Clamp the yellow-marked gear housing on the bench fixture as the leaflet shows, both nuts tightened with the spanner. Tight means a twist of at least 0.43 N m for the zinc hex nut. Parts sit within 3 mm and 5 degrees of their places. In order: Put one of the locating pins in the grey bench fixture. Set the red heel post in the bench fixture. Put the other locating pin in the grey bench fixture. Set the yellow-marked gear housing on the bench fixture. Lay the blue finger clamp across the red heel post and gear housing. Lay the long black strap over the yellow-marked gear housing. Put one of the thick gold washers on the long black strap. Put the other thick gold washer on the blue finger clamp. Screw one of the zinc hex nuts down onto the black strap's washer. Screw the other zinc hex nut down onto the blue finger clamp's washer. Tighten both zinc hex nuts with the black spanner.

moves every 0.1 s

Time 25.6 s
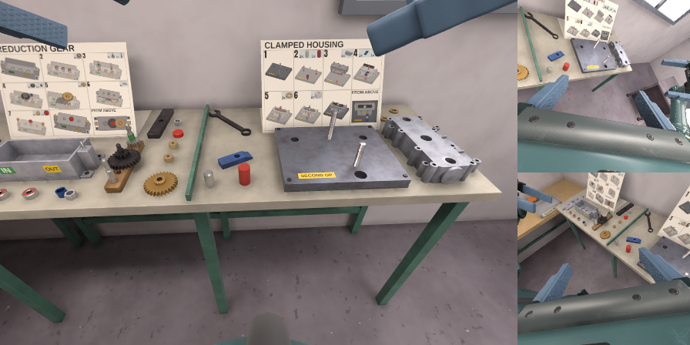C542 R528510308432555549556494583110e615536283 L466509308560551561580464452110e382535282 E502541

hold
R500498500 L500498500
R500492500e500492500 L500492500e500492500
R500484500e500484500 L500484500e500484500
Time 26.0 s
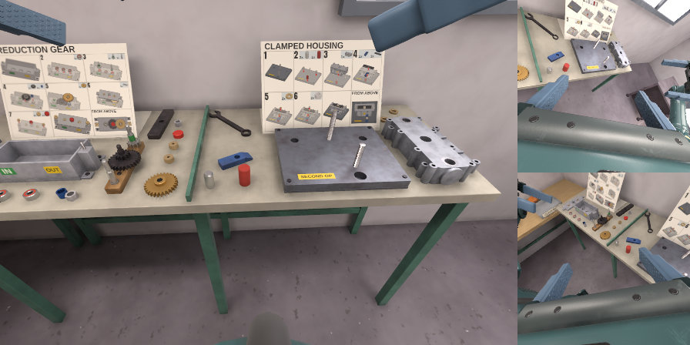C542 R528509308432555549555494583110e615536283 L466508308560551561580464452110e382536282 E502541

R500477500e499478501 L500477500e501478501
R500475500e498476501 L500475500e502476502
R500479500e499479501 L500479500e501479501
R500480500e500480500 L500479500e500479501
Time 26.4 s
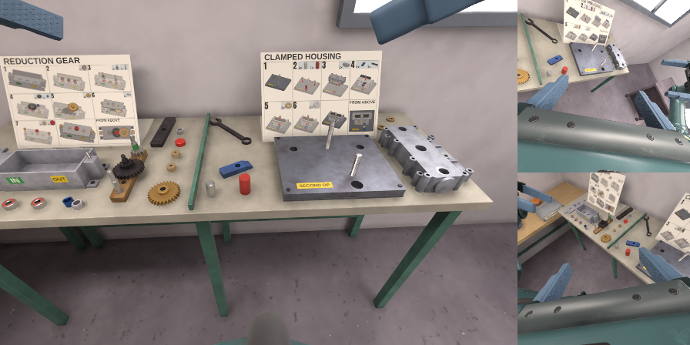C542 R528508308432555549556494583110e615536284 L466507308560551561580464452110e382535283 E502541

R500478500e500478500 L500478500e500478500
R500478500e500478499 L500479500e499479500
R500479500e500479500 L500480500e499479499
R500480500e501479499 L500480500e499479499
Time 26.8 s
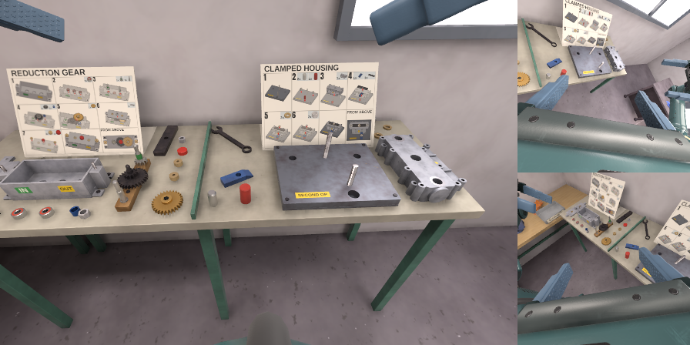C542 R528508308432555549556494583110e615536284 L466508308560551561580464452110e382535283 E502541

R500486500e503484498 L500485500e497483497
R500494500 L500493500
R500499500
hold
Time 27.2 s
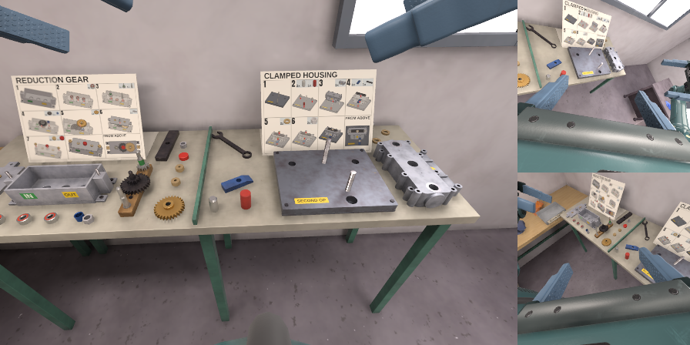C542 R528511308432555549556494583110e615537283 L466510308560551561580464452110e381536282 E502541

hold
hold
L493508505500500500460
L485519511500499501460
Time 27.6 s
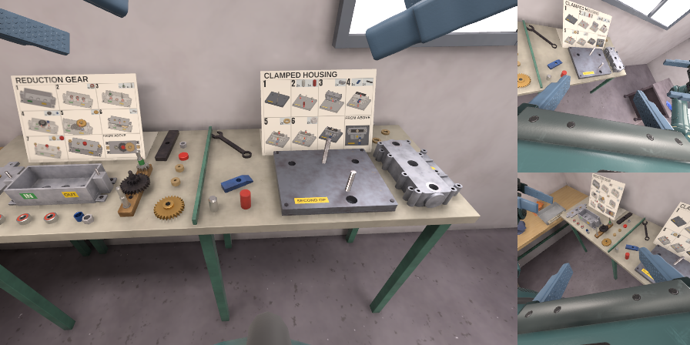C542 R528511308432555549556494583110e615536283 L464512309560551561580464452100e380537281 E502541

L475529517500499501460
L470535520500499501460
L467540522500498502462e472511433
L467541523500498502500e475485418
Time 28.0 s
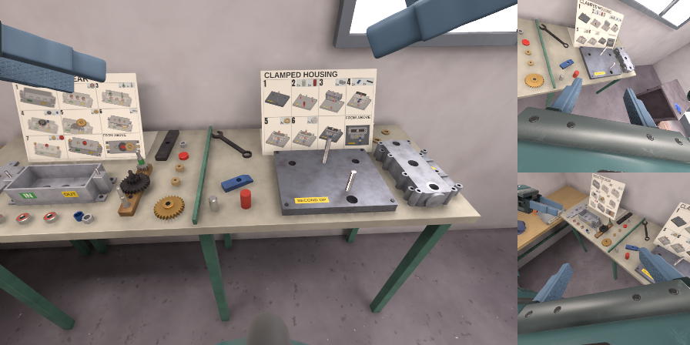C542 R528510308432555549555494583110e615536283 L452527318558553563582466454064e370545260 E502541

L468543522499498502500e484461417
L468543521499496503500e496452436
L468544519499494504500e503458457
L468547519499493505500
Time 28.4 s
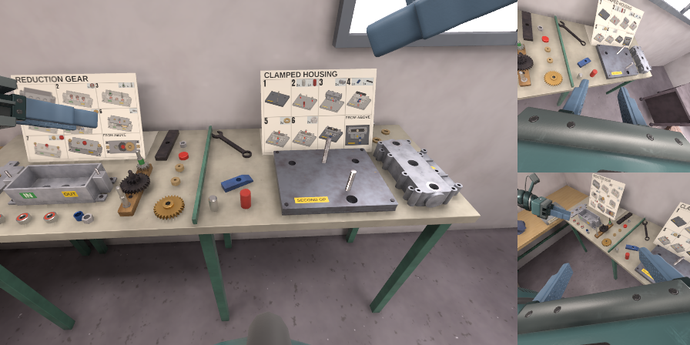C542 R528510308432555549556494583110e615536283 L438545327551556566586469460049e366529233 E502541

L468547518499493506500
L469547517499493506500
L469547517499493506500
L469547517498493506500
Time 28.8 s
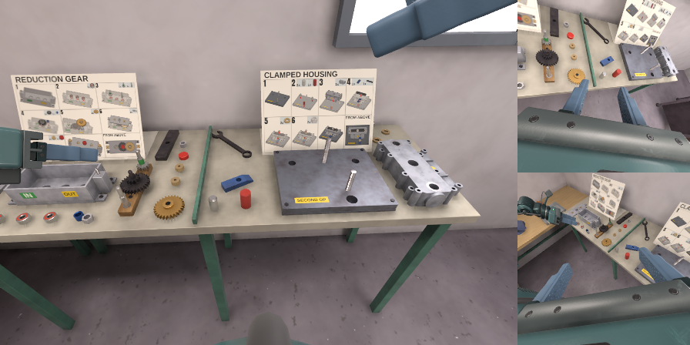C542 R528510308432555549556494583110e615536283 L425565335539561569592477469049e367525231 E502541

L469546518498493506500
L468547518498492506500
L469546517499492506500
L469546517499493506500
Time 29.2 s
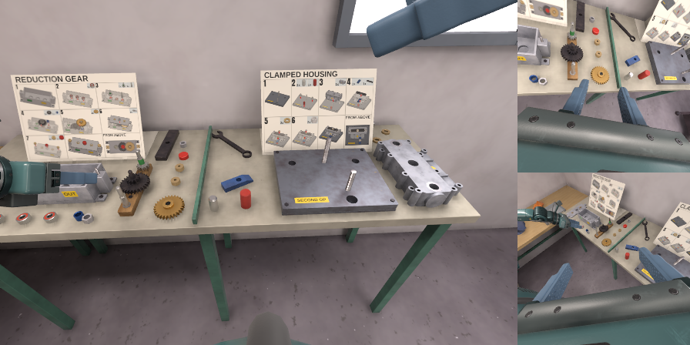C542 R528510308432555549556494583110e615536283 L412585343526565571597484480049e366531237 E502541

L469546517498493506500
L469546517498493506500
L469546517499492506500
L468546517499492506500
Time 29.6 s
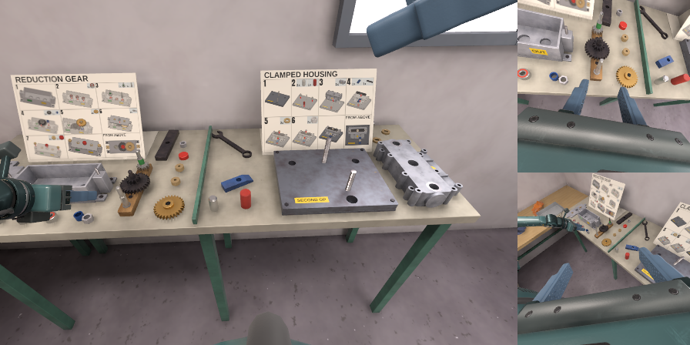C542 R528510308432555549556494583110e615536283 L398605350513569572599492490049e366543243 E502541

L469545517499493506500
L471542516499494506500
L478533512499495505500
L484523509499496503500
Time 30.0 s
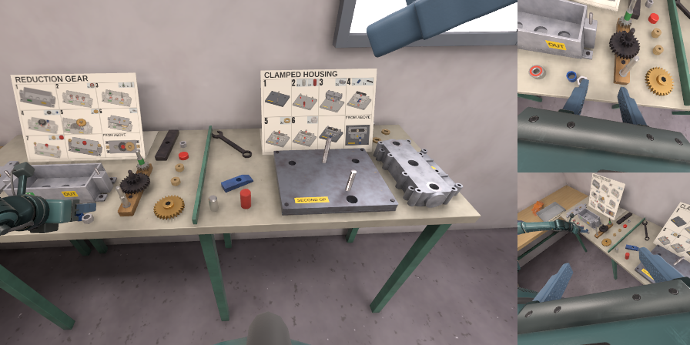C542 R528510308432555549556494583110e615536283 L387621356502570571600499498049e368556248 E502541

L491512505
L497503502500499501500
L500499500
hold
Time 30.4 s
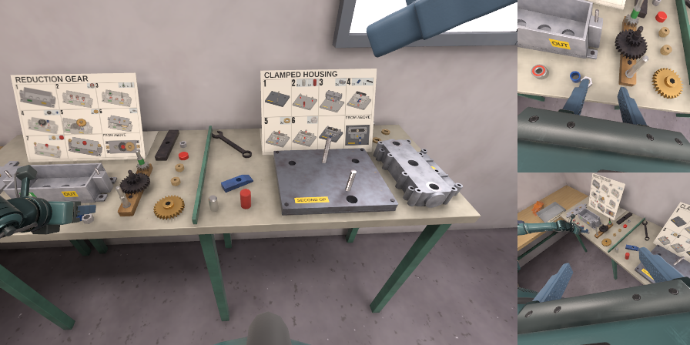C542 R528510308432555549556494583110e615536283 L386623357500571571600500500049e369558250 E502541

hold
B500499501
L500500500 B501497502
B502494502
B503491503
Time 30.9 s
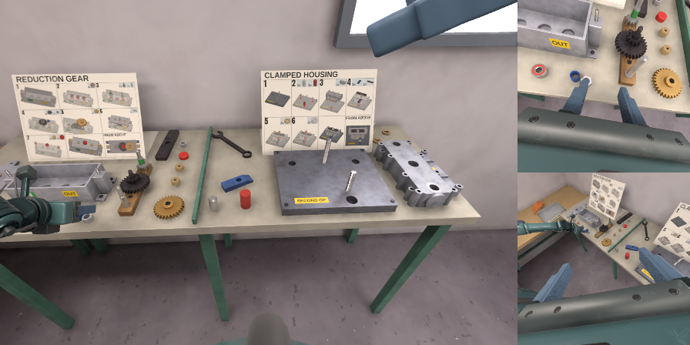C542 R528510308432555549556494583110e615536283 L386623357500571571600500500049e369558250 E502541

B504489505
B505487506
B506485507
B507482508
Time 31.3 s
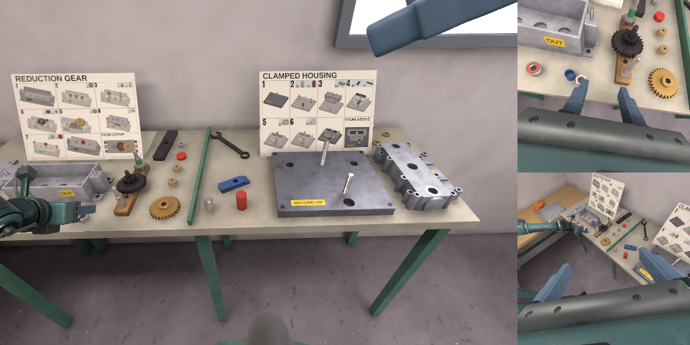C542 R528510308432555549556494583110e615536283 L386623357500571571600500500049e369558250 E502541

B508480509
B508478510
B509476511
B510474512
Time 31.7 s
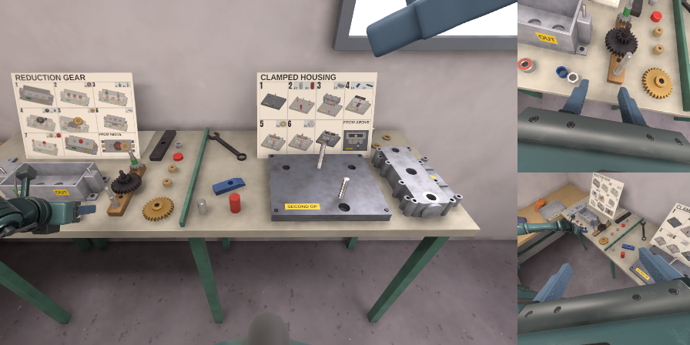C542 R528510308432555549556494583110e615536283 L386623357500571571600500500049e369558250 E502541

B511472513
B511470514
B512468514
B512467515
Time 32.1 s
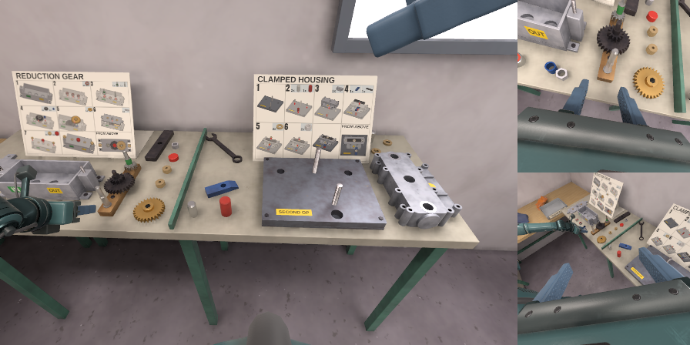C542 R528510308432555549556494583110e615536283 L386623357500571571600500500049e369558250 E502541

B513466516
B514465516
B514464516
B514462517
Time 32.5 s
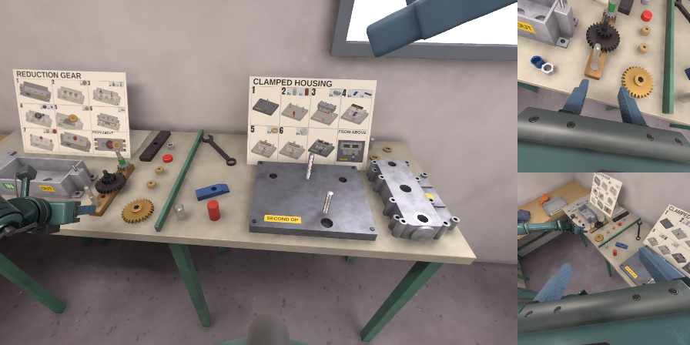C542 R528510308432555549556494583110e615536283 L386623357500571571600500500049e369558250 E502541

B514461518
B515461518
B516460519
B516460518
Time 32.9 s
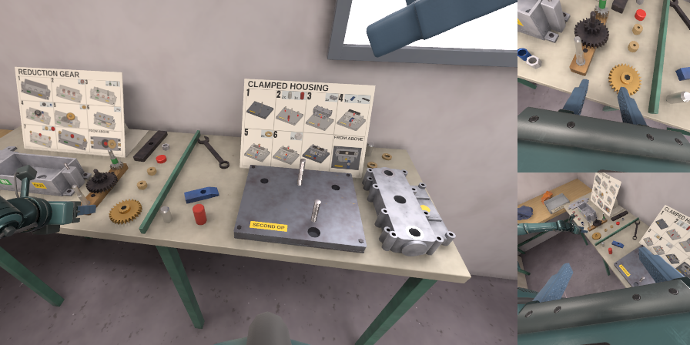C542 R528510308432555549556494583110e615536283 L386623357500571571600500500049e369558250 E502541

B516459518
B516459519
B516459519
B515459519
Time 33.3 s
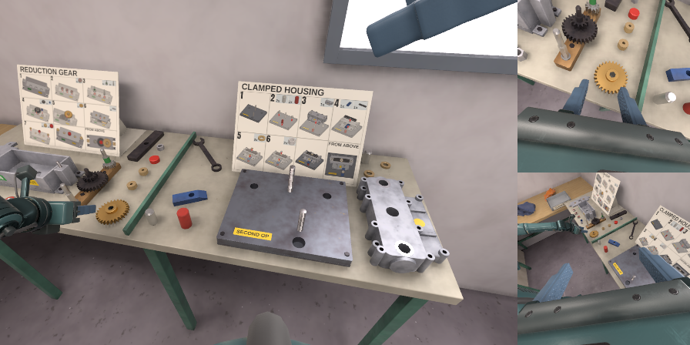C542 R528510308432555549556494583110e615536283 L386623357500571571600500500049e369558250 E502541

B515459519
B515460519
B515461518
B515461517
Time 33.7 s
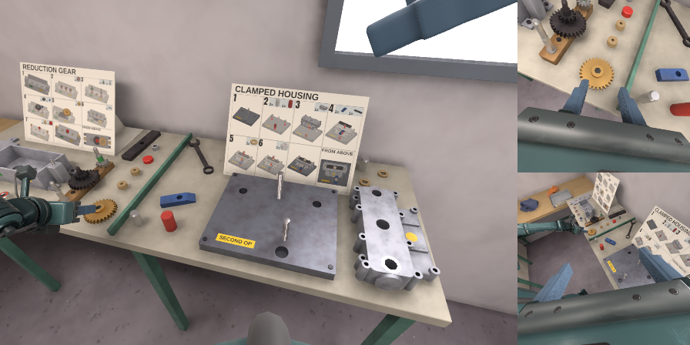C542 R528510308432555549556494583110e617536285 L386623357500571571600500500049e371558249 E502541

B515462517
B514463517
B514464517
B513465516
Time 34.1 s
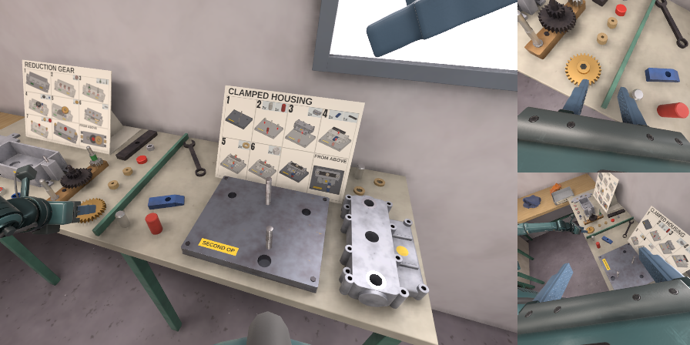C542 R528510308432555549556494583110e615536283 L386623357500571571600500500049e369558250 E502541

B513466515
B512468514
B511470514
B511471513
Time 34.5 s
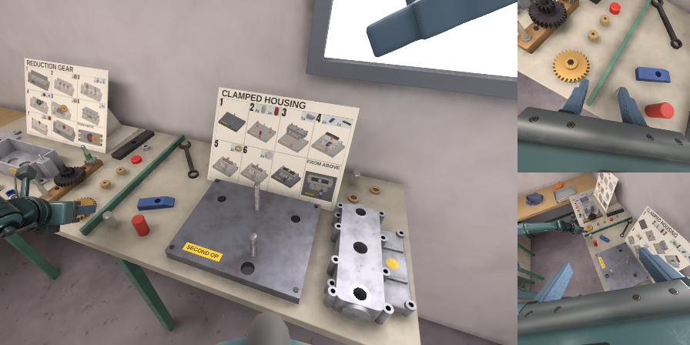C542 R528510308432555549556494583110e615536283 L386623357500571571600500500049e369558250 E502541

B510473512
B509476511
B509478511
B508479510
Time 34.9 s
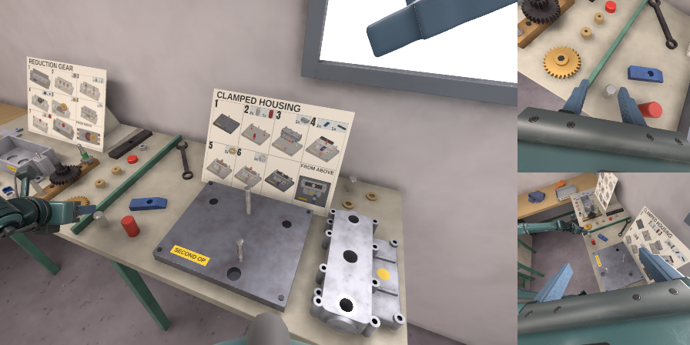C542 R528510308432555549555494583110e615536284 L386623357500571571600500500049e369558250 E502541

B507481508
B506484507
B505486506
B504488505
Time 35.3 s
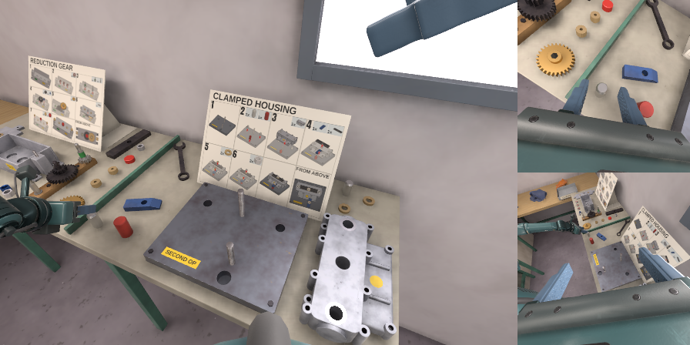C542 R528510308432555549555494583110e615536283 L386623357500571571600500500049e369558250 E502541

B503491504
B503494503
B502496502
hold
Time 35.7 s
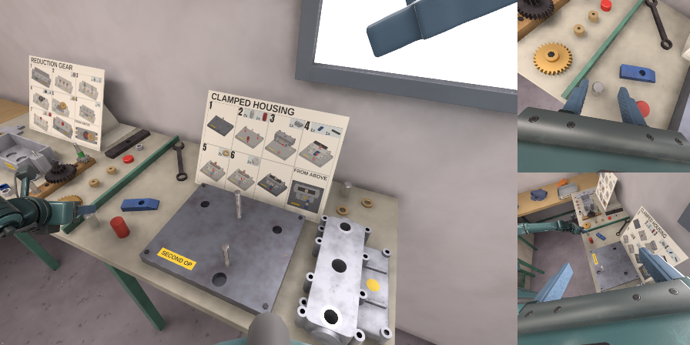C542 R528510308432555549555494583110e615536283 L386623357500571571600500500049e369558250 E502541

hold
hold
hold
hold
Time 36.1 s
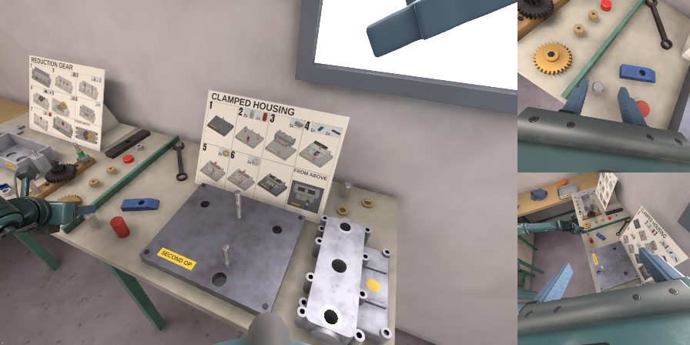C542 R528510308432555549556494583110e615536283 L386623357500571571600500500049e369558250 E502541

hold
hold
L497504499
L495508498
L494509498
